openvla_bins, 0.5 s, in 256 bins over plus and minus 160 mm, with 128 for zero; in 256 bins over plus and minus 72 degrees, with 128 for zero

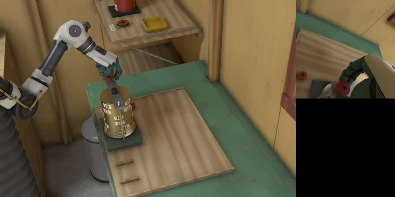R -145 -83 1450, 6 80 60, 99 4 -16, 22, tips 16 28 124, 24 65 125, 6 64 125, -10 41 57, -21 41 52. Base. Camera 1820, -7 -80 -60

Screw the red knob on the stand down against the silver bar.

128 127 127 131 158 150 77 126 110 133 129 139 130 128 137 131 128 128 129 128 127 129 128 128 128
